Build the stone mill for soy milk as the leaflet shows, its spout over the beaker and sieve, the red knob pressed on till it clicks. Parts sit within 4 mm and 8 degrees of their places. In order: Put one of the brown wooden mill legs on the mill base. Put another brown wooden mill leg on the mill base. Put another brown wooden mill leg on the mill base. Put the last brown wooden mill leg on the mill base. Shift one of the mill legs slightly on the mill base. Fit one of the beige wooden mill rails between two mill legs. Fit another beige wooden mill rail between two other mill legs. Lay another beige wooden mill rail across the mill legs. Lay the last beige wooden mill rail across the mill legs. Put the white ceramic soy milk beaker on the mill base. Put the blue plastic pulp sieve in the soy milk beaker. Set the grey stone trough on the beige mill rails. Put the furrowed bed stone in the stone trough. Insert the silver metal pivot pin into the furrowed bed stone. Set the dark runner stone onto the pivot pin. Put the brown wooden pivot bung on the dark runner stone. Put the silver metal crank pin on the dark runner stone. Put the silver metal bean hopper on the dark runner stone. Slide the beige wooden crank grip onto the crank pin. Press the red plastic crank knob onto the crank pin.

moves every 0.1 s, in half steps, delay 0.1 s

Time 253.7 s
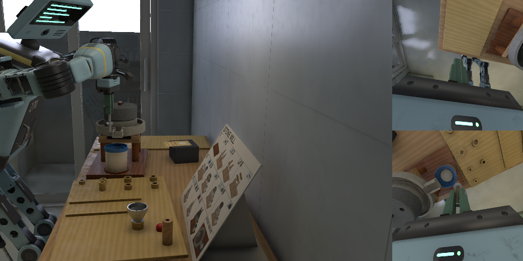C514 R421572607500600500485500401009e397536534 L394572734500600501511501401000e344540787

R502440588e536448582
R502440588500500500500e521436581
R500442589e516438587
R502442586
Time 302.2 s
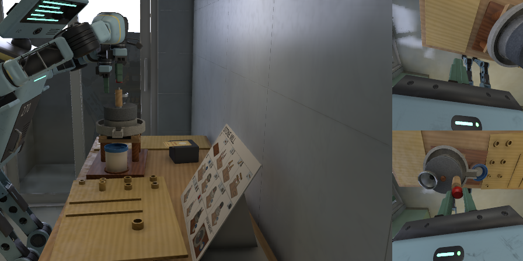C514 R422549648500600500536500407025e407509574 L396572710500600500512500401000e345539763

hold
hold
hold
hold
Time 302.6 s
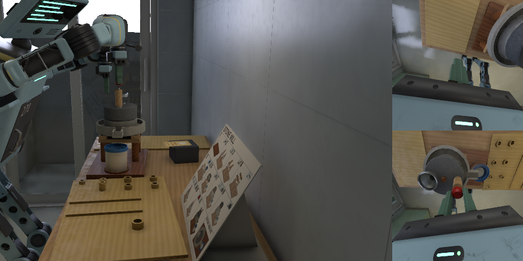C514 R422551648500600501536501407025e407510573 L396572710500600500512500401000e345539763

R500504500498500500500
R498508499
R498510499498500500500
R500510498498500500500
R500512498
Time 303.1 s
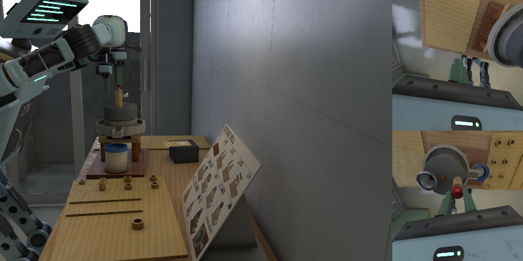C514 R422552648500600500536500407025e407510573 L396572710500600500512500401000e345539763

R500512498
R500510500
R500510500
R498510500
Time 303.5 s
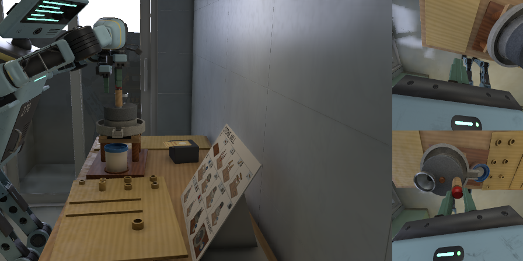C514 R422555648500600499536500407025e408511573 L396572710500600500512500401000e345539763

R500508500
R500506500
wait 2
R500500500
hold
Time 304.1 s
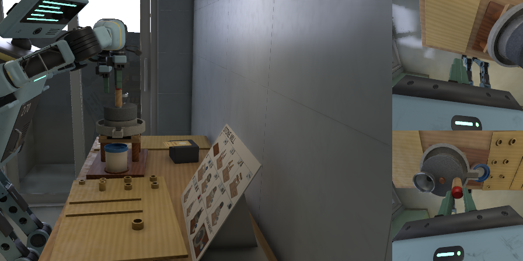C514 R422556648500600500536500407025e408512573 L396572710500600500512500401000e345539763

hold
hold
R500500500500500500517
hold
hold
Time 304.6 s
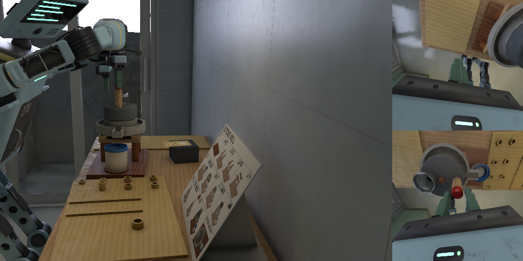C514 R422556648500600499536500407041e408512573 L396572710500600500512500401000e345539763

hold
R500496500
R500486500
R500474500
R499460496
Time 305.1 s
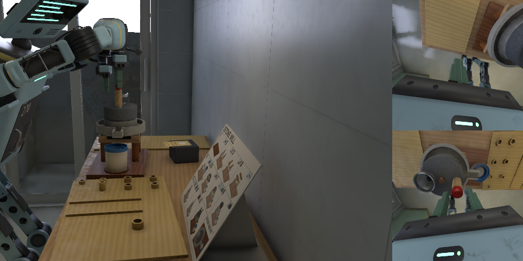C514 R422554648500600499536500407042e408511573 L396572710500600500512500401000e345539763

R499460486
R498474466500502500500
R497494445500504500500
R496504435500506500500
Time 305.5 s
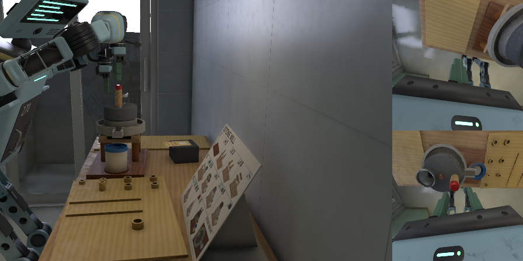C514 R421547644500600499536500407042e407508570 L396572710500600500512500401000e345539763

R496510427e504500427
R493518415500506502500e501504413
R492524403500508502500e498512402
R492530395498508500500e492518395
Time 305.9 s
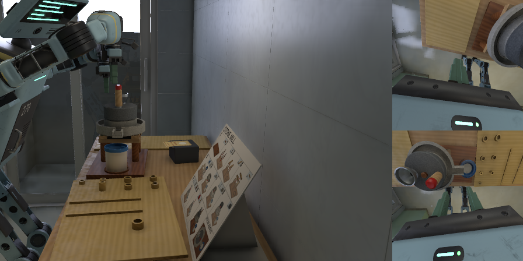C514 R420549628500600500532500405042e408508554 L396572710500600500512500401000e345539763

R492530393498508500500
R489532391500508500500
R489530391500508500500
R492528393498508500500e462526400
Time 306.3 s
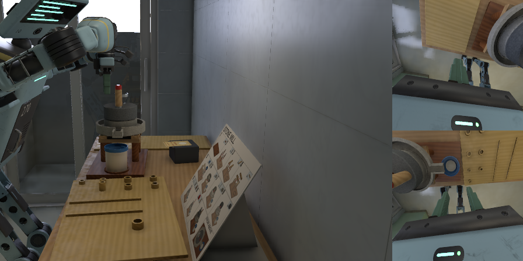C514 R418556605500600500526500403042e405514530 L396572710500600500512500401000e345539763

R492530393498508500500e456528406
R492530393498508500500e447532404
R491532391500508502500
R491530391500508500500
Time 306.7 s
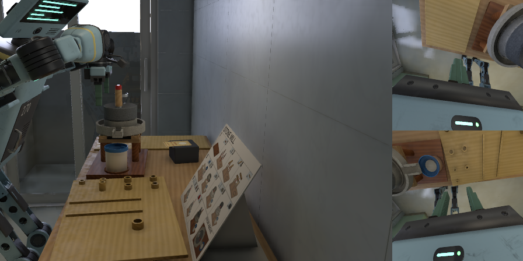C514 R416563582500600500520500402042e395520509 L396572710500600500512500401000e345539763

R490532395498508500500
R490528403498508500500
R494524417498506500500
R496516443500504500500
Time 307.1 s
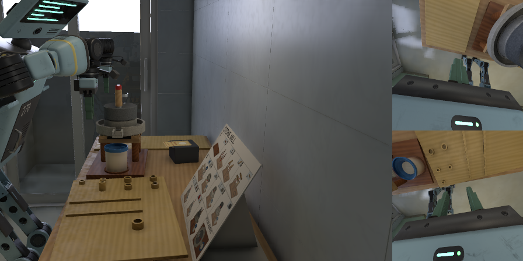C514 R414569559500600500514500401042e381530492 L396572710500600500512500401000e345539763

R498510468500504500500
R499504488
R500500498
hold
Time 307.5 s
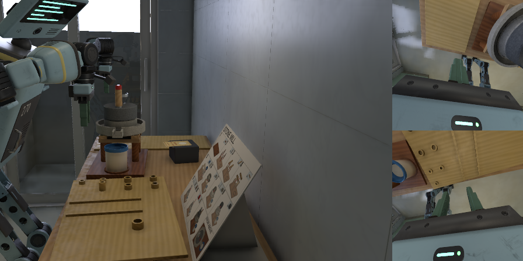C514 R414572551500600500512500401042e374534487 L396572710500600500512500401000e345539763

hold
R502500500500500500540 L500500500500500500540
R502500500500500500540 L500500500500500500540
R500500500500500500540 L500500500500500500540
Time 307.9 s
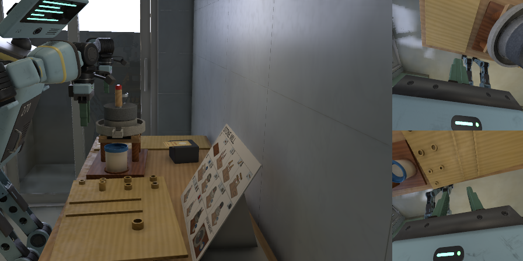C514 R414572551500600500512500401050e374534487 L396572710500600500512500401000e345539763

R500500500500500500540 L500500500500500500540
R500500500500500500532 L500500500500500500540
L500500500500500500540
L500500500500500500540
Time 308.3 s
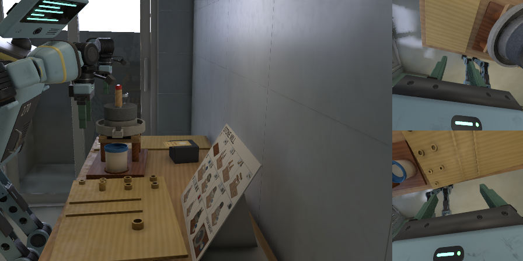C514 R414572550500600500512500401107e374534487 L396572710500600500512500401056e345539763

L500500500500500500539
hold
hold
hold
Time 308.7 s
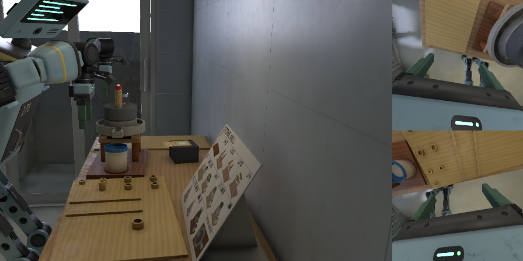C514 R414572550500600500512500401110e374534487 L396572710500600500512500401110e345539763

hold
hold
hold
hold
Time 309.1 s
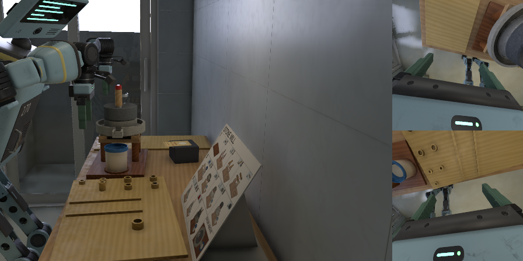C514 R414572551500600500512500401110e374534487 L396572710500600500512500401109e345539763

hold
hold
hold
hold
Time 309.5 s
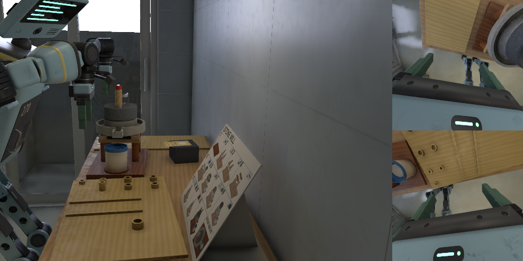C514 R414572551500600500512500401110e374534487 L396572710500600500512500401109e345539763

done
